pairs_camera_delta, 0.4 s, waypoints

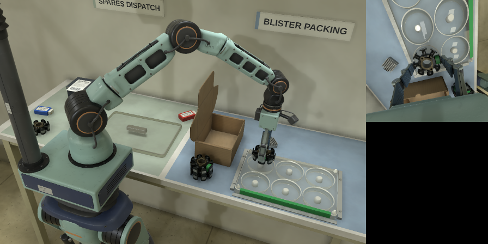R 302 102 1285, -1 83 56, -37 52 -77, 86. Base. Camera 897, 1 -83 -56

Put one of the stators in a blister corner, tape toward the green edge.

position x=-3 y=+17 z=+16 rotation rx=+0.0 ry=-0.1 rz=-0.1 grip=-10 | base forward=+0 left=+0 turn_left=+0.0
